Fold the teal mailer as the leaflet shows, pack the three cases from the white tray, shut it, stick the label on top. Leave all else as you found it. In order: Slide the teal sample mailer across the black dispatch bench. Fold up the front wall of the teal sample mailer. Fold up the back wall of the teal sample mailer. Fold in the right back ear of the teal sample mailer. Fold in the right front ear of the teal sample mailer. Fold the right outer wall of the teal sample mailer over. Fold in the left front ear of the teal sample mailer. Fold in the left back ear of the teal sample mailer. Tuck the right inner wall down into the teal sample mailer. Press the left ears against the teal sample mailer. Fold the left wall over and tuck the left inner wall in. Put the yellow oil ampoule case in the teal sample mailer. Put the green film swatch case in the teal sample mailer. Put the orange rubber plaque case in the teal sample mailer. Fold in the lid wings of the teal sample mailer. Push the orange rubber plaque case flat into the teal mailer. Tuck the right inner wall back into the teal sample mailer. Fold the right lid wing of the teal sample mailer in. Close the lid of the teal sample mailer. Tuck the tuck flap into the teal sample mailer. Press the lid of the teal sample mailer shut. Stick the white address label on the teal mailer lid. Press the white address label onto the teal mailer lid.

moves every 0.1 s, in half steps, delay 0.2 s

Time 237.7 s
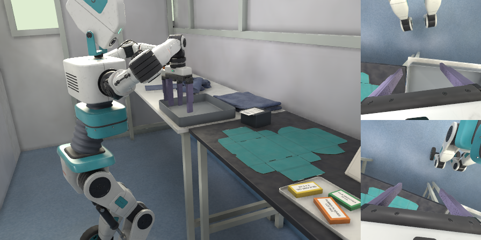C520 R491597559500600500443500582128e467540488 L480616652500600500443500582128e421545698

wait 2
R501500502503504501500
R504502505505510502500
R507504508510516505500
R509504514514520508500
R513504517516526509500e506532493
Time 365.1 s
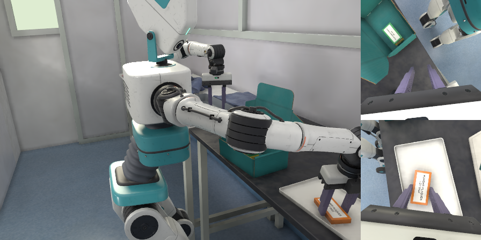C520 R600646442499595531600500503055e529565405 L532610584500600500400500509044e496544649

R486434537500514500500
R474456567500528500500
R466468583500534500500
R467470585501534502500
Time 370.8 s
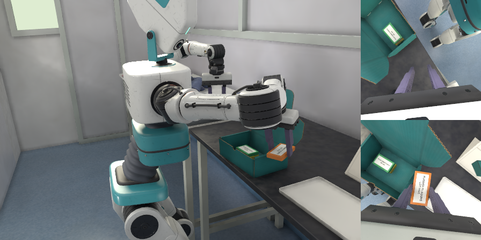C520 R577622498522595522573499432055e537552413 L532610584500600500400500509044e496543649

R472500574502534499500
R473512565502532499500
R480526554503526501500
R488550532503514501500e526504552
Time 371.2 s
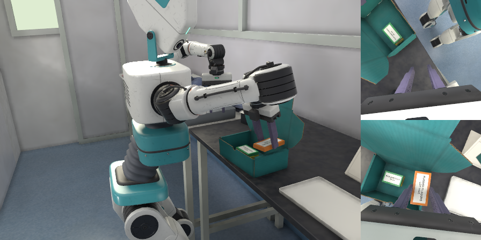C520 R571622515527595516553499415055e550544430 L532610584500600500400500509044e496544649

R495570510e519524527
R499576498e516540513
R501572497500500500500e515540512
R500556500e512530515
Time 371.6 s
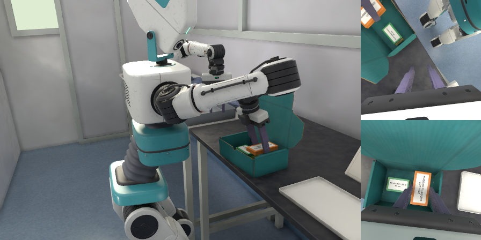C520 R568632522528595513542500409055e557545442 L532610584500600500400500509044e496544649

R500540500
R499520498
hold
R500500500
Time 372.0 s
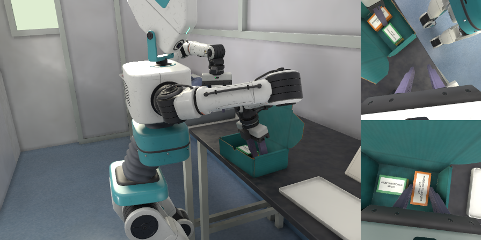C520 R568645522528595513542500409055e560553445 L532610584500600500400500509044e496544649

hold
R500500500500500500511
hold
hold
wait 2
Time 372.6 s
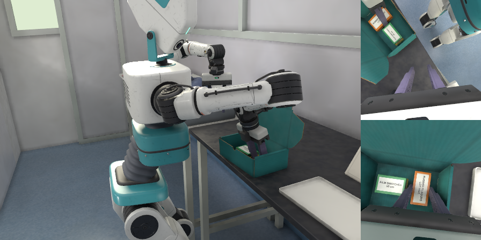C520 R568646522528595513542500409055e560553445 L532610584500600500400500509044e496544649

hold
R500494500
R500462500
R500428500
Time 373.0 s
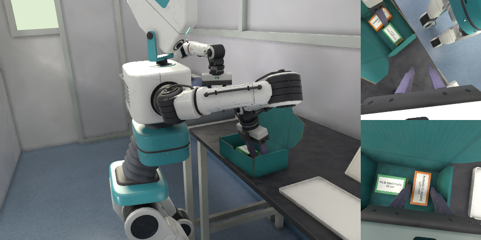C520 R568646522528595513542500409066e560553445 L532610584500600500400500509044e496544650

R500412500e481454483
R500414500500498500497e479454484 L501500497
R504426494496490501500e479462484 L512494487
R510438486492480503500 L525486474
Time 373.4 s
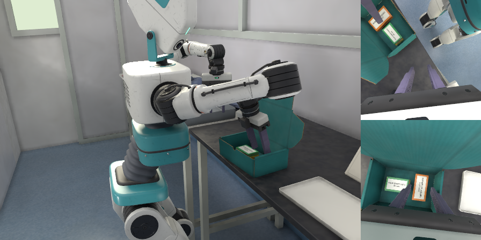C520 R568630522528595513542500409066e557546442 L532610584500600500400500509044e496544650

R513452478491470503500 L534482464
R514460476491466503492 L538480458
R517462477489464504500 L539480456
R515464477488464502496 L539480456
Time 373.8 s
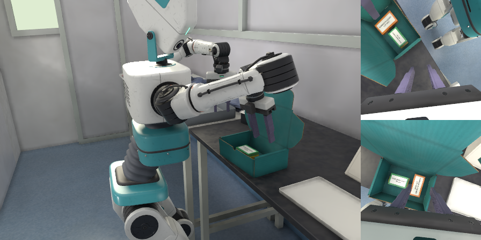C520 R570618519524596513558496418055e552541437 L538607578500600500400500509044e501542645

R514464476488464502500 L540480458
R516462475489464504496 L538478458
R516464475489464504500 L534480466499496498500
R514464476489464504497 L531482480500492500500
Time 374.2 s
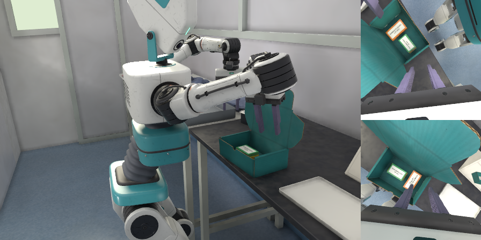C520 R573610514519598511575492435051e550540432 L546603569499600500400499509044e510539635

R515464477489464504500 L525482497499486503500
R518466480491464503500e497488503 L519482510499482503500e497488497
R522474490491464505500 L515484518499480503500
R525480497494464507500 L516484520499478503500
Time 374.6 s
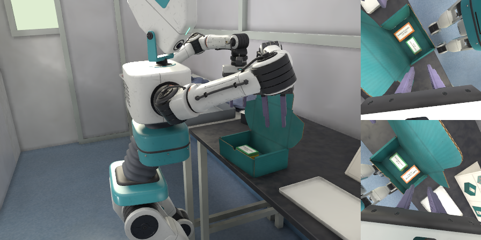C520 R576602508513599507591491459044e549539431 L552599564498600500400498503044e515537629

R526484501495464508500 L516486520499478503500
R527482503495464508500 L517484517501480502500
R527482503495464508500 L517484517501480502500
R529482502495464508500 L515484518500480504500
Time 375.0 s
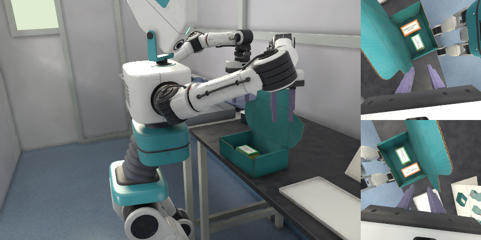C520 R581597507506600505599495486044e550538434 L556595568496600498401496487044e513535629

R528482500494464507500 L515484518500478504500
R528482500494464507500 L517484517499478503500
R526482501495464508500 L517484517501480502500
R529484502495464508500 L520486518501480502500
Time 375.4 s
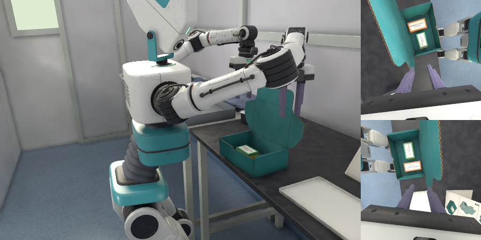C520 R587593508499600502599501513044e554538441 L559592572494600497405493471044e513535629

R542496510496472506500 L530500519501488502500
R551508517497480503500 L540514522501496502500
R536510512 L529514515
hold
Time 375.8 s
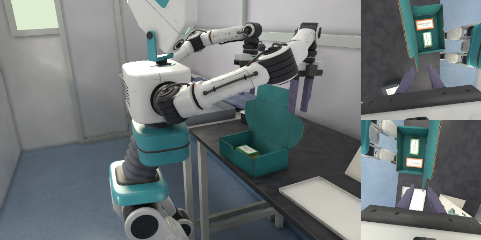C520 R594590509492600497592508538044e557538450 L564589576492600496409492458044e514534628

R500498500501500497500 L499498498499500498500
hold
R502504499 L500506500
R500524496500506500500 L500528496
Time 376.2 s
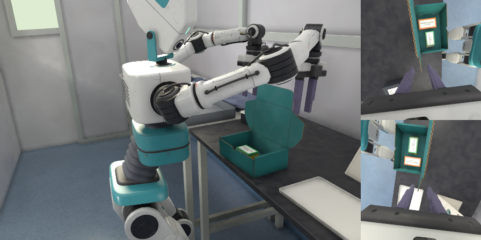C520 R599591510492600496590509542044e559539455 L568591578492600496410491458044e515536627

R497546491498510501500e500512483 L499550492
R495558493498508501500 L498560494
R495554498500504500460 L497556499500500500460
R497536499500500500460 L497532499500500500460
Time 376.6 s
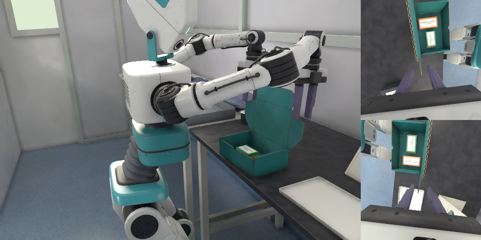C520 R599598509492600496592509538044e559541453 L568599577492600496410491458044e516538627

R499514498500500500460 L499510498500500500460
hold
L500500500500500500460
R500500500502500499473 L500498500500500500479
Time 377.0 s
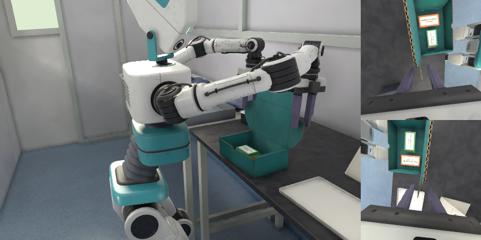C520 R598605509492600496593509537038e559544451 L567605577492600496410491458031e517542629

hold
R501500502500500500500
R501500502
L500500500
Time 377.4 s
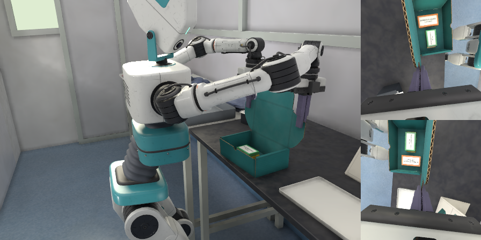C520 R598604509492600496593509537002e559544451 L567604577492600496410491458002e517541629

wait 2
R501500502501514497500 L502500499503486497500e495486498
R501500504502528493500 L504500499504470494500
R504500505503534490500 L506500500505464492500
R505500507504534492500 L508500499504466492500
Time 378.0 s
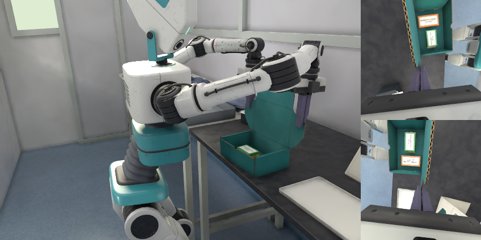C520 R598604509493600496594508533002e559544451 L567605577493600497411492454002e516540629

R505500509504534492500 L509500501504464494500
R505500509502534495500 L510500498502464495500
R508500510501534497500 L512500498503464497500
R510500511501534497500 L516500498501464497500
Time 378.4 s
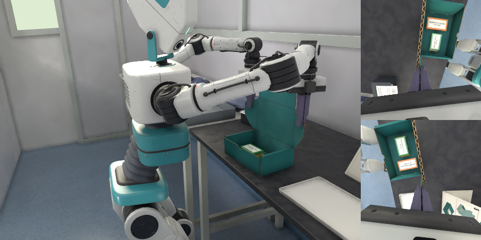C520 R599604510498600499599502511002e558543448 L568604577498600499424498435002e515538629

R509500514502534499500 L517500500500464500500
R510500516500536500500e500490517 L517500500500464500500
R510500516501536497500 L515500499501464497500
R509502514503534497500 L516500496500464496500
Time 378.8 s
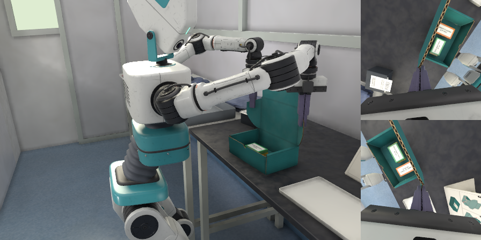C520 R601604512500600500599500485002e559542450 L571604577500600500444500417002e516537627

R507502514504534494500 L516502496502464495500
R507502514504534494500 L516502496502464493500
R506502517504534494500 L515502494502464493500
R507502514504534494500 L517502494500464494500
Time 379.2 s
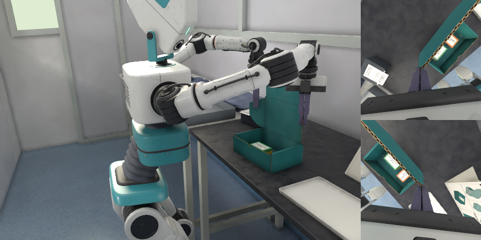C520 R603605515502600501590499457002e559541453 L575605576502600501472501404002e517536625

R506504515506534493500 L517504494501466491500
R506506517508532493500 L515504494500466489500e497486492
R506506517508532493500 L515506494500466489500e497484491
R506506515508534493500 L514506493500466487500e498488490
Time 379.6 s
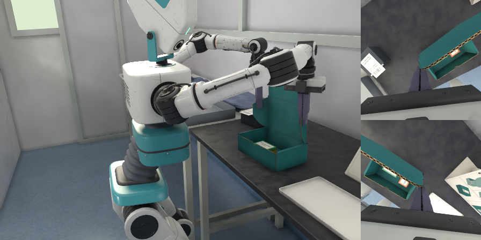C520 R604605518507600503576497435002e559540453 L578605575507600503499503400002e517535622

R500506513509532490500 L511506490500468487500
R495506510511532490500 L507508489499468485500
R490508508511532490500 L499508485498468484500
R487508505513528489500 L494510485500470483500
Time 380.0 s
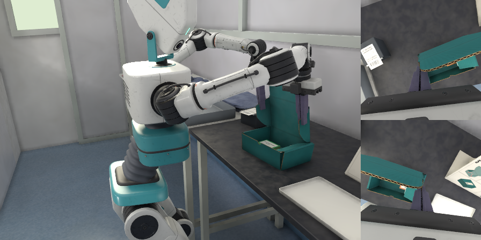C520 R605606522514599507557497418002e558540452 L581606574514599507525503403002e517532620

R485514499513520483500e484492461 L491514486504480477500
R483518495514512476500 L485520488509488473500
R479522491513506472500 L479524489510494471500
R481524490511502472500 L479526491511500472500
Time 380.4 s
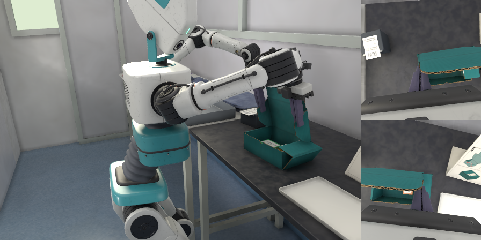C520 R602609523526596513540501408002e555539445 L580608571527596513545500410002e515528618

R487524494506500483500 L487528494508502482500
R495528498
hold
hold
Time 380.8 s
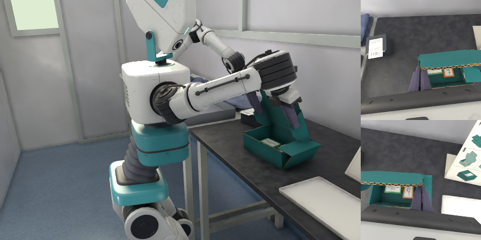C520 R599609521544588521537503407002e551539435 L577609569543588520546498411002e513522615

R507518502490498514500 L506520504493502515500
R517508505482498528500 L514510508485502529500
R524498508482498532500 L521500511483500534500
R519488506483494530500 L521490509483500530500
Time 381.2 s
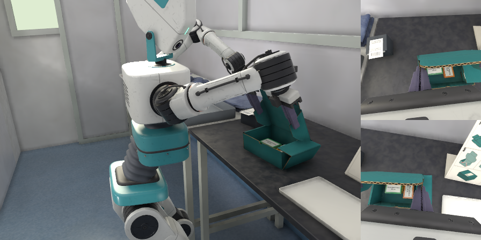C520 R599609522541589519537503407002e552539437 L577609569541589520547498412002e513523615

R515492501485484523500 L514494508486500524500
R511498494487474516500 L508498504490502519500
R507498491488468513500 L503500501491502516500
R507498489488466513500 L500498500491500516500
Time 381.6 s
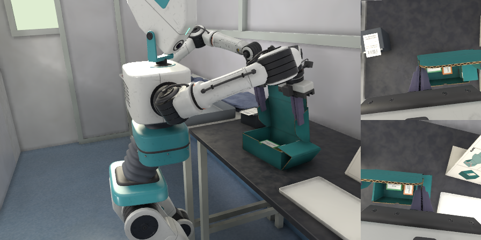C520 R604606523520597510542500409002e556538449 L581606571521597510547499412002e516529618

R507500491487466511500 L500500500492500514500
R507500491488464509500 L499500498492500514500
R507500491490464508500e506500523 L497500499493500511500
R508502493490464508500 L497500497493502511500
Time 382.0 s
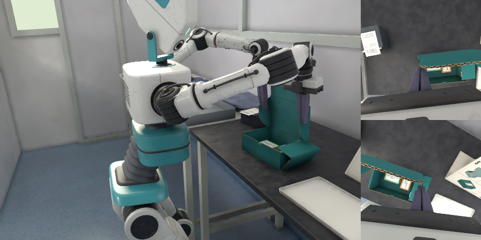C520 R606605521512599507561498421002e558540453 L582605571513599506547500412002e518531617

R508502493489462506500 L497500499493502511500
R508502493491462505500 L497500497495500508500
R508502493491462503500 L497500497495500508500
R506502493491462503500 L497500497495500508500
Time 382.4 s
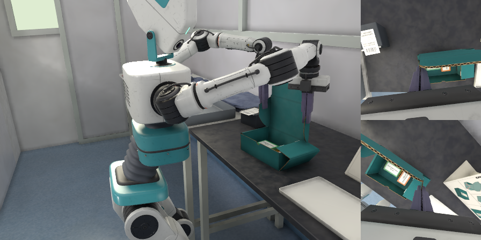C520 R608604519504600504581499442002e560541456 L582605572506600503547500412002e519533616

R507502495492462503500
R507504495492460501500 L494502496496502508500
R507504495492460501500
R509504497492460501500 L494500496496502508500
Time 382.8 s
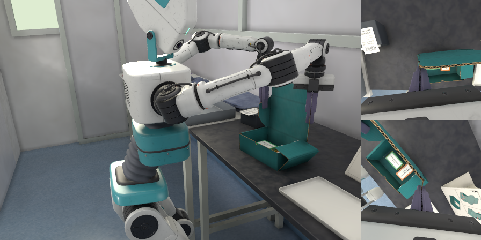C520 R610604518500600504594501466002e561542459 L582604571503600502547500412002e520533616

R508504497491460499500 L493500494
R508504499493460498500 L496500495496500506500
R511504502493460498500
R513504506492460496500 L497500497496502508500
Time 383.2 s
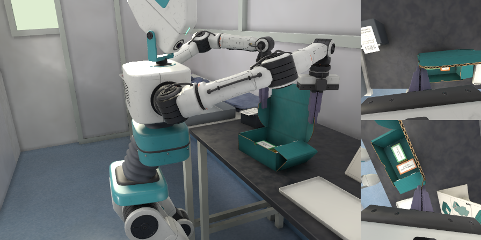C520 R612604517497600503600503493002e562544462 L581604571501600501547500412002e520534616

R513504506494462496500
R513504506494460496500 L499500496
R514504508494460496500 L499500496496502508500
R514502510496460495500
